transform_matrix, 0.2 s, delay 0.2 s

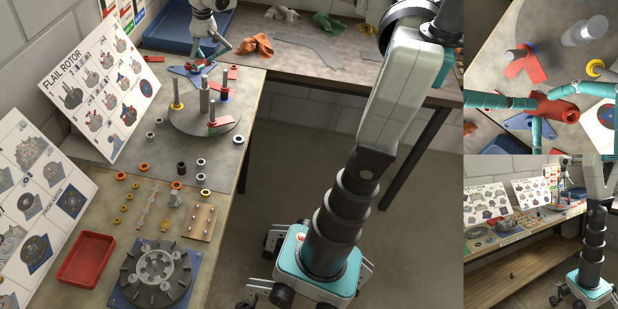R 592 -198 934, 2 -11 -99, 91 42 -3, 25, tips 0 -11 159, 22 5 166, -23 7 166. Base. Camera 112 736 1624, 24 -64 -73, -91 -41 5
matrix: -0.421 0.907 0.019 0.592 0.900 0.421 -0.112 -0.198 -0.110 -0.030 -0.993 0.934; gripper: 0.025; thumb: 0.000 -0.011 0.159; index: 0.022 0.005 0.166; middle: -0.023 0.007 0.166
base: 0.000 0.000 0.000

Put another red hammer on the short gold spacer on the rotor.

matrix: 0.323 0.946 0.002 0.592 0.945 -0.322 -0.055 -0.129 -0.052 0.020 -0.998 0.962; gripper: 0.010; thumb: 0.000 -0.012 0.159; index: 0.004 0.003 0.158; middle: -0.005 0.003 0.157
